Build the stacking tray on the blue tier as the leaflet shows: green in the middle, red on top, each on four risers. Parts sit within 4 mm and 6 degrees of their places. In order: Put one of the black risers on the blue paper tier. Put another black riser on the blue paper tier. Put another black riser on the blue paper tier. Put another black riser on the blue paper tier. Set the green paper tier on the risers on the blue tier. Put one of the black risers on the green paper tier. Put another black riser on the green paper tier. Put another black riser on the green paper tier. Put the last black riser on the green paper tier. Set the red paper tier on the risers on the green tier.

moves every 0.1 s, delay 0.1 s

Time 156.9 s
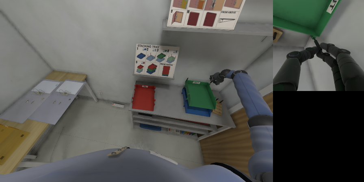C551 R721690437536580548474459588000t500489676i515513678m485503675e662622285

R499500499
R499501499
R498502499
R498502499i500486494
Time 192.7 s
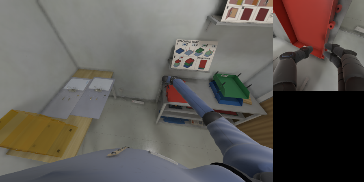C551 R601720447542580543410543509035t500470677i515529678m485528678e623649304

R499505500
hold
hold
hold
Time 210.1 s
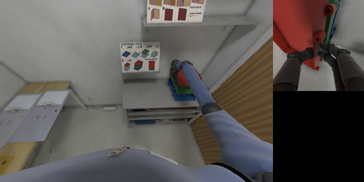C551 R617685467538580546410543499000t500488677i515513678m485507677e621640314

Rt500501500i500499500m500499500
Rt500498500i500502500m500502500
Rt500498500i500503500m500503500
Rt500497499i500504500m500505500
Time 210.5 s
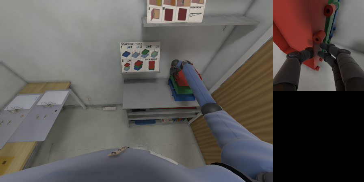C551 R617685467537580547409542499002t500486677i515514678m485508677e621640314

Rt500493499i500508500m500510500
Rt500484500i500515500m500518501
R498497498t500487500i500511500
hold
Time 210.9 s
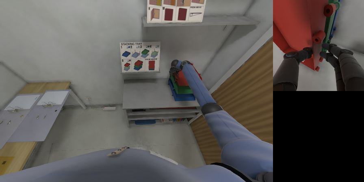C551 R617686467538580546410543499019t500478676i515522678m485518677e621640314

hold
Rm500502500
hold
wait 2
R499490499
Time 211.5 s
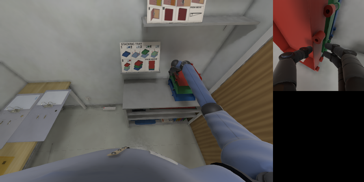C551 R617686467538580546410543499036t500470676i515529678m485528678e621640314

R498481498
R496472496
R492468492
R484469483
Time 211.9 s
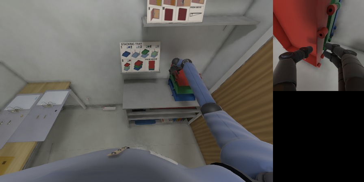C551 R616679466537580547410543499036t500470676i515529678m485528678e619641315

R478475474
R483479466
R493481463
R504483461
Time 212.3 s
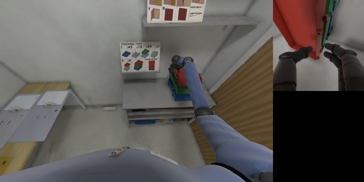C551 R610668456537580547409542498036t500470676i515529678m485528678e610651311

R512484462
R516487466
R515489473
R512491480
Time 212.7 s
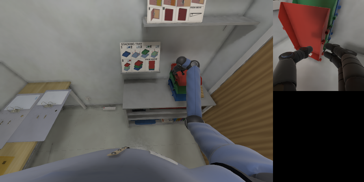C551 R614661441536580547409542498036t500470676i515529678m485528678e597663303

R507494488
R502497494
R500497497
hold
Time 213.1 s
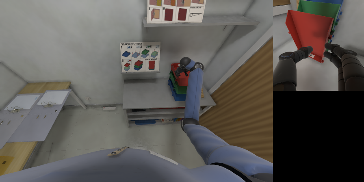C551 R618660435537580547409542498036t500470676i515529678m485528678e592667301

hold
R499498499
hold
hold
hold
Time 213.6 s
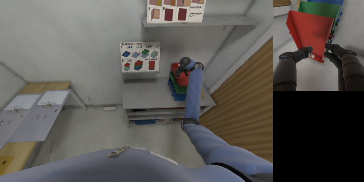C551 R618659435537580546410543499036t500470676i515529678m485528678e592666301

hold
hold
hold
hold
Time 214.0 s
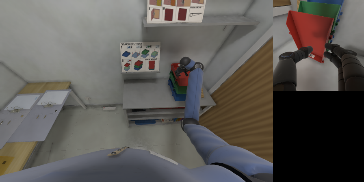C551 R618659435537580546410543499036t500470676i515529678m485528678e592666301

hold
hold
hold
hold
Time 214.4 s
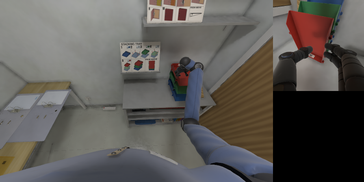C551 R618659435537580546410543499036t500470676i515529678m485528678e592666301

done
